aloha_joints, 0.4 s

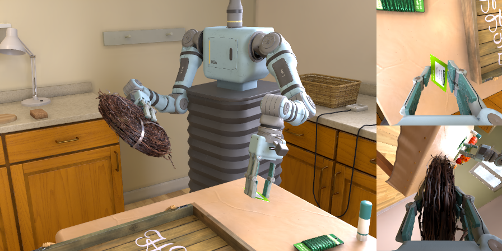R joints 27 -9 94 50 -79 0, 516 31 193, 43 84 -33, -44 51 74, 57. L joints 32 43 74 -141 93 54, 470 481 87, 29 3 -96, 87 -42 25, 37. Torso joints 489. Camera 1255 1063 567, -64 -71 -29, -73 68 -2
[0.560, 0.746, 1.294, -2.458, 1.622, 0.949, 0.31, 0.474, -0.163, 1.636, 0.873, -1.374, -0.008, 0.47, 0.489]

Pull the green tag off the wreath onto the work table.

[0.593, 0.882, 1.040, -2.435, 1.580, 0.607, 0.00, 0.470, -0.162, 1.639, 0.878, -1.370, -0.012, 0.40, 0.489]
